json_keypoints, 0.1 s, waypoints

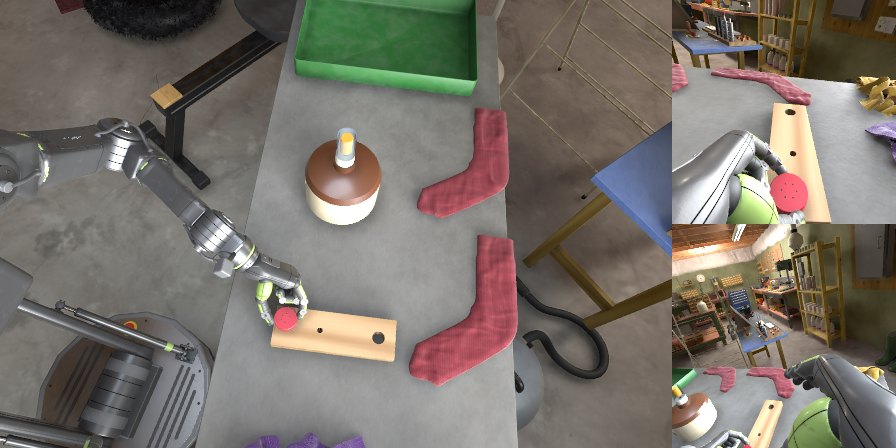R 424 -25 397, -2 79 -62, 98 12 13, 96, tips 15 -12 123, 21 106 124, 4 106 125, -13 107 122, -28 104 102. L 471 234 46, 30 -60 -74, -90 -44 0, 26, tips 15 -18 124, 14 -74 125, 7 -44 66, -9 -40 59, -21 -39 53. Base. Camera 591 38 935, -8 43 -90, 96 27 4
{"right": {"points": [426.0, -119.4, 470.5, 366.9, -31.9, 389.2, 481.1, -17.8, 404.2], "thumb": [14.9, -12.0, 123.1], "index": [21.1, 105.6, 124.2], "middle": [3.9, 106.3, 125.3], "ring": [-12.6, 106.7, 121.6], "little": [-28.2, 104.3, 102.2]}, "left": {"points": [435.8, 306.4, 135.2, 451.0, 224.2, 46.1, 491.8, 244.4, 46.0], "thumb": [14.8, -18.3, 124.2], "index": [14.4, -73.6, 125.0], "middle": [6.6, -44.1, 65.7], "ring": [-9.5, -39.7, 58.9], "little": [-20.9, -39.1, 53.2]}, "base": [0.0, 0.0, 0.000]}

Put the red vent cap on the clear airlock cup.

{"right": {"points": [426.2, -119.6, 470.4, 367.1, -32.0, 389.1, 481.3, -17.9, 404.2]}, "left": {"points": [437.0, 319.5, 163.8, 458.9, 240.6, 74.7, 486.3, 254.1, 74.7], "thumb": [16.1, -36.1, 121.0], "index": [16.6, -56.9, 121.2], "middle": [6.6, -44.1, 64.6], "ring": [-9.6, -40.3, 57.8], "little": [-20.5, -39.0, 53.2]}, "base": [-0.3, -0.5, 0.000]}
